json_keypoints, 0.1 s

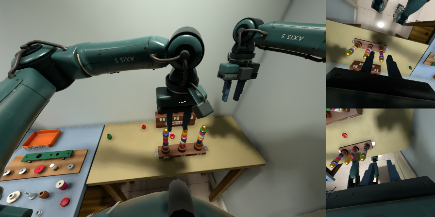R 509 -199 1062, -20 -4 -98, 21 -98 0, 33. L 354 -6 1058, 0 0 -100, -21 98 0, 33. Base. Camera 113 9 1329, 75 8 -65, 11 -99 0
{"right": {"points": [533.3, -194.1, 1179.2, 503.5, -173.3, 1061.8, 514.9, -225.5, 1061.8]}, "left": {"points": [353.5, -5.6, 1177.6, 348.3, 20.0, 1057.5, 359.7, -32.2, 1057.8]}, "base": [0.0, 0.0, 0.000]}

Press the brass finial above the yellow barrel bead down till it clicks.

{"right": {"points": [533.7, -194.2, 1179.6, 503.9, -173.3, 1062.2, 515.4, -225.5, 1062.2]}, "left": {"points": [349.5, -4.1, 1182.2, 343.6, 21.6, 1062.1, 355.0, -30.5, 1062.2]}, "base": [0.1, 0.1, 0.000]}
